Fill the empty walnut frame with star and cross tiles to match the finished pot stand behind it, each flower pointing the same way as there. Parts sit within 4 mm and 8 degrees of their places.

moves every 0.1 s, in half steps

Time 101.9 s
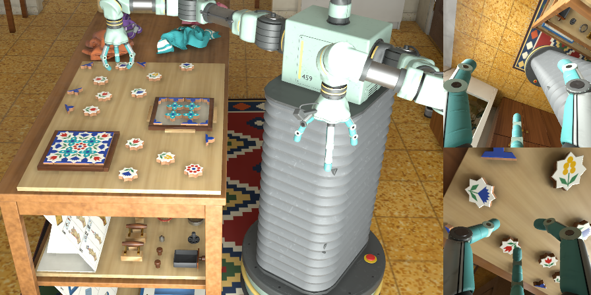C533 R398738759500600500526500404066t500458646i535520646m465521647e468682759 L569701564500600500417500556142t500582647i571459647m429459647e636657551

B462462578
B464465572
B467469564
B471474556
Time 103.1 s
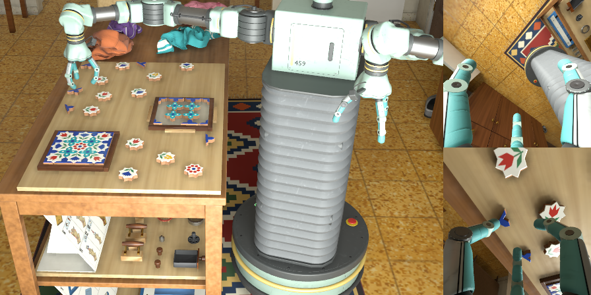C533 R373738725500600500556500417066t500458646i535520646m465521647e440682748 L597701594500600500403500526142t500582647i571459647m429459647e666658604

hold
hold
hold
hold
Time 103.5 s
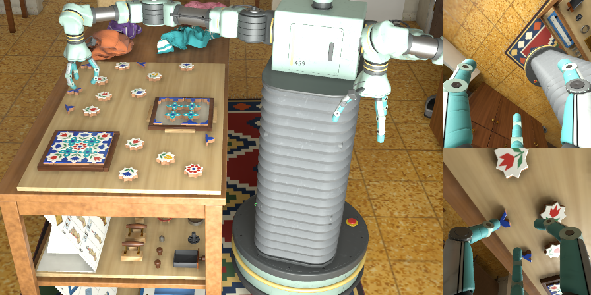C533 R373738725500600500556500417066t500458646i535520646m465521647e440682748 L597701594500600500404500526142t500582647i571459647m429459647e665657604

R492500509t500505500i496498500m504497500
R479506516t500512500i490494500m510494500
R466520524t500509500i493496500m507496500
R460532527500498500500t500504499i495497499m505497499
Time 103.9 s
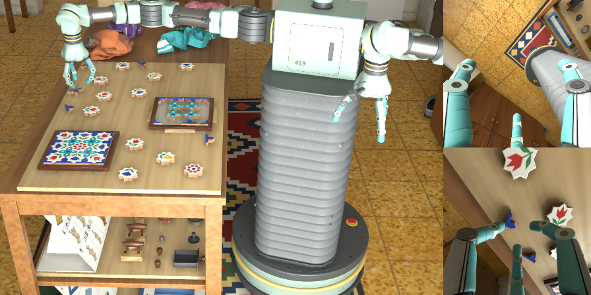C533 R369740727500600500556500417048t500468647i528516646m472516647e438681745 L597701594500600500404500526142t500582647i571459647m429459647e665657604

R469536522t500503500i498499500m502498500
R481530515t500502500i498499500m503498500
Rt500505499i494497498m506496498
R500508504t500501500i499499500m501499500
